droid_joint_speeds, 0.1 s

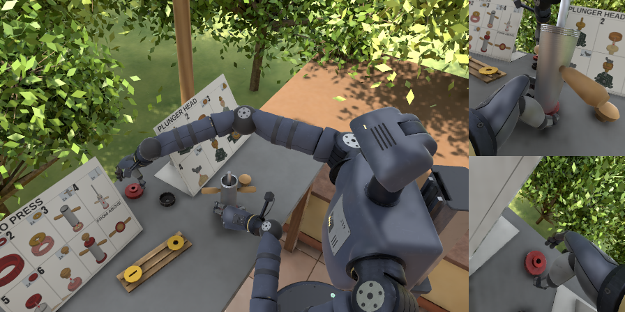R joints 93 23 -112 47 -105 53 -121, 771 -271 887, -1 0 -100, 92 -39 -1, 78, tips 15 0 124, 24 93 125, 6 94 126, -10 40 66, -22 39 59. L joints 42 5 -87 106 -16 -65 120, 413 -224 839, 18 -75 -64, -98 -6 -21, 64, tips 18 -15 124, 21 -98 125, 1 -90 130, -10 -40 65, -22 -39 59. Torso joints 637. Base. Camera 384 550 1858, 2 -71 -70, -100 -6 3

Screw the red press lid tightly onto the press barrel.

[-0.04, -0.05, 0.02, -0.12, 0.03, -0.01, -0.04, 0.18, 0.000, 0.000, 0.000, 0.000, 0.000, 0.000, 0.000, 0.000, 0.000, 0.000, 0.000, 0.000, 0.000, 0.000, 0.000, 0.00, 0.00, 0.00, 0.00, 0.00, 0.00, 0.00, 0.48, 0.000, 0.000, 0.000, 0.000, 0.000, 0.000, 0.000, 0.000, 0.000, 0.000, 0.000, 0.000, 0.000, 0.000, 0.000, 0.000, 0.000, 0.000, 0.00]
